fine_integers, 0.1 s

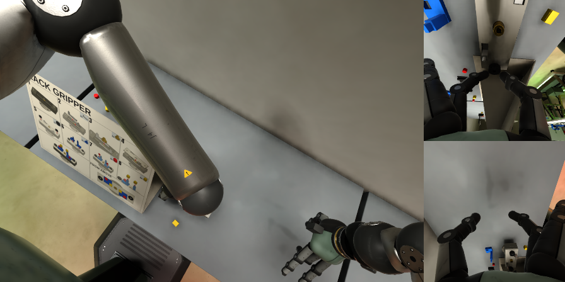R 404 -415 1006, 0 0 -100, -100 1 0, 52, tips 0 -35 145, 23 103 129, 0 34 147, -23 103 129. L 344 -19 951, 1 34 -94, -100 1 -1, 19, tips 0 19 145, 23 -101 131, 0 -18 146, -23 -101 131. Base. Camera 274 -121 1582, 37 10 -93, 51 -85 11
40371,-41504,100647,22094,-22256,-7,5190,0,-3549,14506,2303,10276,12908,0,3411,14664,-2303,10275,12910,34437,-1851,95120,-20236,20321,3410,1874,0,1879,14481,2303,-10058,13098,0,-1765,14634,-2303,-10102,13068,0,0,0

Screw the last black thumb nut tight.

40462,-41503,100594,22087,-22248,-9,5173,0,-3551,14537,2303,10271,12919,0,3394,14668,-2303,10270,12920,34631,-1716,94945,-24864,15492,4286,2088,0,2058,14524,2303,-10296,12953,0,-1918,14638,-2303,-10271,12906,-9,20,3
